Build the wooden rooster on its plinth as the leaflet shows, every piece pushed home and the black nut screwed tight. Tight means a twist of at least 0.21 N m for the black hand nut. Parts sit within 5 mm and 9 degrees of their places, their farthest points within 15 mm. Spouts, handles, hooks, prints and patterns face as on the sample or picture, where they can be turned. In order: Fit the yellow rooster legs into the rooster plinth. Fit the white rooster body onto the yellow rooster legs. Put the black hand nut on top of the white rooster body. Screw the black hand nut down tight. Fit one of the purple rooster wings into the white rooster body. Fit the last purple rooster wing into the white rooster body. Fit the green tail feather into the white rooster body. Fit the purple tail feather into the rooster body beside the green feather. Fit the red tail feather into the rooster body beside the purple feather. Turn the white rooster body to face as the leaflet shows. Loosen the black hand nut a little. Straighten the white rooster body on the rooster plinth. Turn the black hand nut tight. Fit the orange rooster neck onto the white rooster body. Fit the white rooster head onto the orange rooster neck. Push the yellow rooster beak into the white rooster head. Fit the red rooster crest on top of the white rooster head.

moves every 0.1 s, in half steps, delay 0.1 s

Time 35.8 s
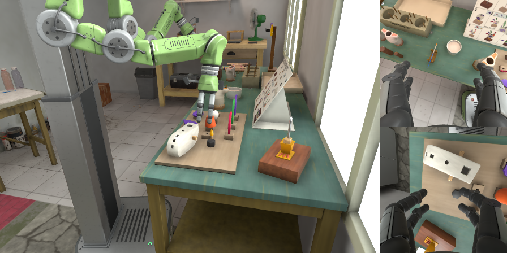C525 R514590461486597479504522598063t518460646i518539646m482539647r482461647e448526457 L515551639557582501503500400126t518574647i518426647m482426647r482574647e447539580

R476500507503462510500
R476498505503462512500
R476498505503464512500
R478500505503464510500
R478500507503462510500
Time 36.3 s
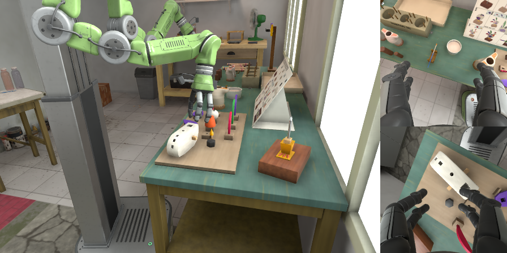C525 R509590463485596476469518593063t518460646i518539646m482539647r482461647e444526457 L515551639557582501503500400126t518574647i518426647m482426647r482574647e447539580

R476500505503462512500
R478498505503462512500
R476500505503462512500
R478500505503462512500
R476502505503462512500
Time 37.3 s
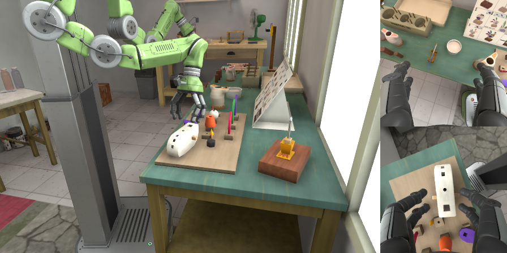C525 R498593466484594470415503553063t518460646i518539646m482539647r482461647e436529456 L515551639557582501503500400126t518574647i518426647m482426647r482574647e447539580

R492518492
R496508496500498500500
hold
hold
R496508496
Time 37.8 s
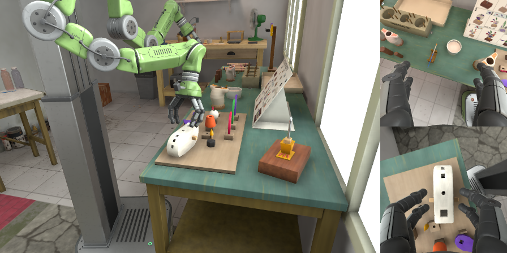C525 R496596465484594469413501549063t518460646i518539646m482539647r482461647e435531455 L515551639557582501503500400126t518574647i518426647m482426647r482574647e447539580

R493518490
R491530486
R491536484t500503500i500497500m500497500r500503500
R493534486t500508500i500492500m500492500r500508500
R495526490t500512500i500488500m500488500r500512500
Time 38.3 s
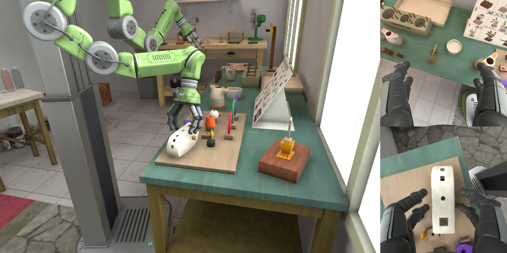C525 R495603463484594469413501549061t518462646i518538646m482538647r482462647e434534454 L515551639557582501503500400126t518574647i518426647m482426647r482574647e447539580

R496514494t500512500i500488500m500488500r500512500
Ri500492500
Rt500513496i500481494m500479494r500519494
Rt500527489i500462483m500461483r500538483
Rt500537482i500450472m500449472r500550471
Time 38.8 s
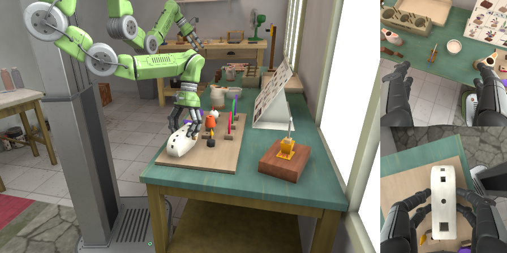C525 R495605462484594470413501549045t518470647i518530647m482531647r482470647e433535454 L515551639557582501503500400126t518574647i518426647m482426647r482574647e447539580

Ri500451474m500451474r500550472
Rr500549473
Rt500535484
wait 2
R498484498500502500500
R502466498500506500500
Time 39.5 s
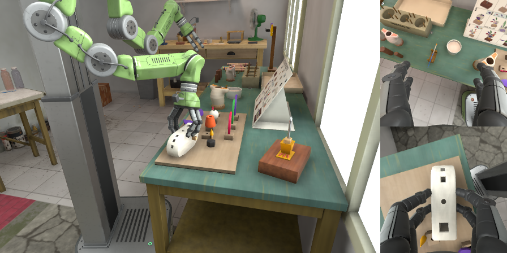C525 R495605462484594470413501549043t518471646i518530646m482530646r482471646e433535454 L515551639557582502503500400126t518574647i518426647m482426647r482574647e447539580

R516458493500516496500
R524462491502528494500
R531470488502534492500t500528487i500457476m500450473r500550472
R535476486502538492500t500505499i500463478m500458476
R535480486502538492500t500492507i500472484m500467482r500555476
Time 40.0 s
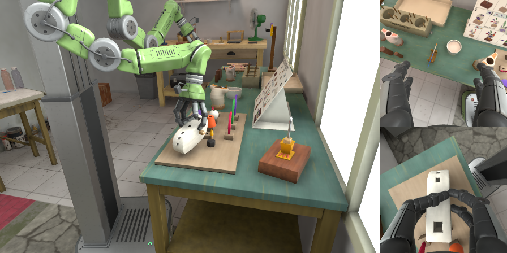C525 R500596460482595474425504566000t518504632i518515643m482519644r482459647e437531455 L515551639557582501503500400126t518574647i518426647m482426647r482574647e447539580

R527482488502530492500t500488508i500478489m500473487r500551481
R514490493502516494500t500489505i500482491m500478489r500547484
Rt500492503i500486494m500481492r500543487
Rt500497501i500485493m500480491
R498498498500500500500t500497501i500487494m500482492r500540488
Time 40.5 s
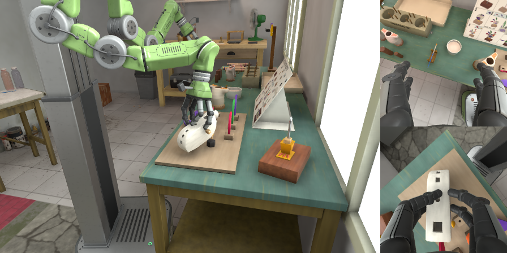C525 R505594458482596478438506578010t518490640i518516643m482520644r482460647e441530455 L515551639557582502503500400126t518574647i518426647m482426647r482574647e447539580

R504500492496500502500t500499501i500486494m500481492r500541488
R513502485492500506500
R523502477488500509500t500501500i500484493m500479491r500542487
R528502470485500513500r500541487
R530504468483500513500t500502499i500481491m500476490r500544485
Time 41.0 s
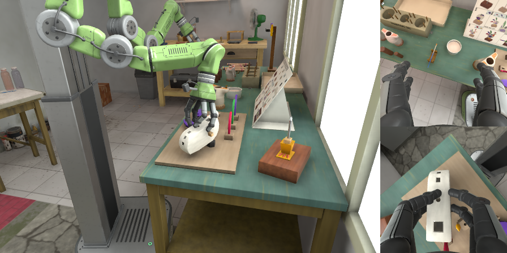C525 R508595455477593473438508578012t518489641i518517644m482521645r482461647e446530456 L515551639557582502503500400126t518574647i518426647m482426647r482574647e447539580

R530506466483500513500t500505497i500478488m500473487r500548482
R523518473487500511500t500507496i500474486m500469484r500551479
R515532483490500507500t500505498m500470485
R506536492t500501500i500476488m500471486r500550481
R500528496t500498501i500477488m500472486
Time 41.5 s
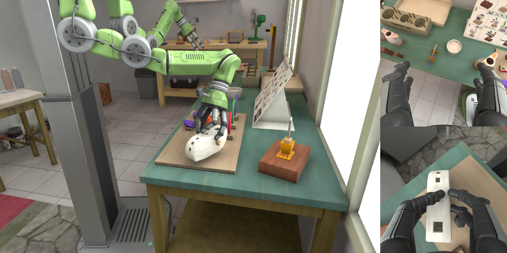C525 R515601448467586462437510577004t518496638i518516643m482520644r482460647e460530458 L515551639557582502503500400126t518574647i518426647m482426647r482574647e447539580

R498514498t500494503i500483492m500478490r500544485
Rt500481507i500501500m500496499r500525495
R498498498500500500500t500470508i500519503m500515502r500505499
R498498496502500502500t500470506i500524503m500519502r500500499
R500502494504502502500t500473503i500523502m500519501r500497499
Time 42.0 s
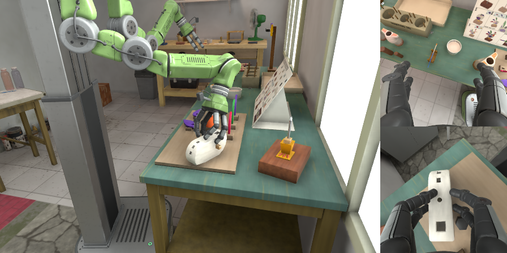C525 R515603448467586461437511577034t519474645i518524645m482528646r482464647e461532459 L515551639557582501503500400126t518574647i518426647m482426647r482574647e447539580

R502500494506502504500t500488500i500512501m500511500r500495500
R504498492508500504500t500498500i500504500m500504500r500498500
R504498492508500504500t500503500
R504498492506502506500m500499500
R504498492506502506500m500499500
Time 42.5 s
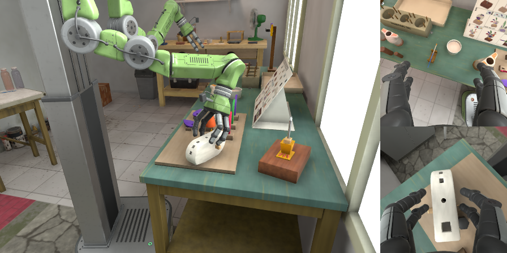C525 R516603447464587467438504578066t519459646i518540646m482541646r482460646e463531457 L515551639557582501503500400126t518574647i518426647m482426647r482574647e447539580

R504498492506500504500
hold
hold
hold
hold
R498500498502498498500
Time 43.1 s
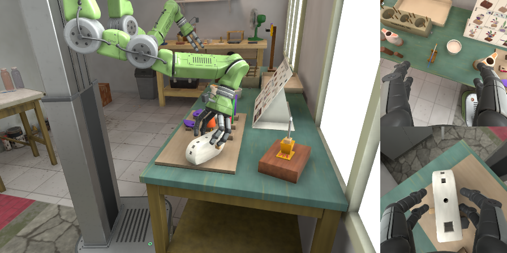C525 R517603446462587470438500578065t519460646i518540646m482541646r482460646e466530457 L515551639557582501503500400126t518574647i518426647m482426647r482574647e447539580

R496502498504498496500
R492506498506496494500
R492506498506496492500
R492506498506494492500
R492504498508494492500
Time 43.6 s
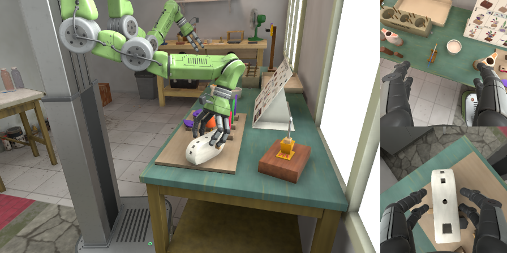C525 R516604446467590472435500576065t519460646i518540646m482541646r482460646e462532456 L515551639557582501503500400126t518574647i518426647m482426647r482574647e447539580

R492506496508494492500
R492506496508496492500t500503500i500497500m500497500r500503500
R492506496506496492500t500508500i500492500m500492500r500508500
R494504498504496494500t500512500i500488500m500488500r500512500
Rt500512500i500488500m500488500r500512500
